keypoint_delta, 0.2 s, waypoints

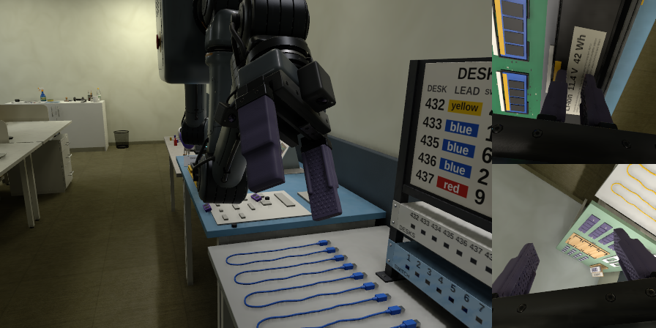R 47 101 298, 8 74 -67, 61 49 62, 94. L -187 440 1619, -3 100 -1, -96 -3 -27, 21. Base. Camera 490, 0 25 97, 100 -1 0

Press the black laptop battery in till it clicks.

R500500500 L496513497507501504507499503 B500500500
